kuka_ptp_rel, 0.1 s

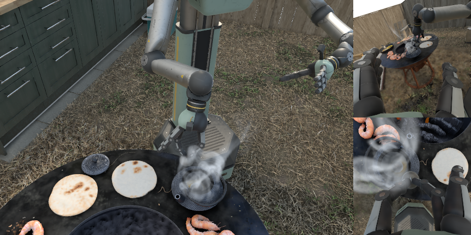R joints 14 24 -13 100 49 -96 88, 574 -414 141, 31 -30 -90, -59 -81 7, 0, tips 0 -11 145, 23 86 142, 0 6 146, -23 86 142. L joints 28 45 -36 97 -47 30 103, 535 58 274, 13 -98 -13, -92 -7 -39, 126, tips 0 76 145, 23 -74 147, 0 -74 147, -23 -74 147. Torso joints 742. Camera 1125 -741 850, -67 34 -66, 43 90 4

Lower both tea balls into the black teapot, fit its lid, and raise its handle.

R: PTP_REL {A1 2.84, A2 -2.53, A3 2.32, A4 -3.32, A5 -2.50, A6 -0.02, A7 -3.76}
L: PTP_REL {A1 -0.03, A2 0.02, A3 0.03, A4 0.06, A5 0.02, A6 -0.02, A7 0.02}
